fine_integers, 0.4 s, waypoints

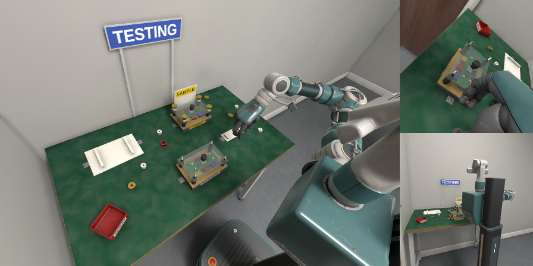R 356 -182 921, 1 0 -100, 19 98 0, 36, tips 15 21 124, 24 72 126, 6 72 126, -10 41 66, -21 39 59. Base. Camera 193 349 1460, 39 -54 -75, -73 -68 12
35572,-18162,92071,3003,31160,12,3594,1461,2141,12441,2404,7227,12559,616,7244,12563,-1006,4055,6595,-2112,3944,5909,0,0,0

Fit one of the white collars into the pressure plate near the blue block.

35544,-18140,92092,3001,31153,2,3605,1481,2160,12445,2401,7233,12557,613,7250,12560,-1008,4053,6595,-2155,3947,5847,-1565,-6287,-4
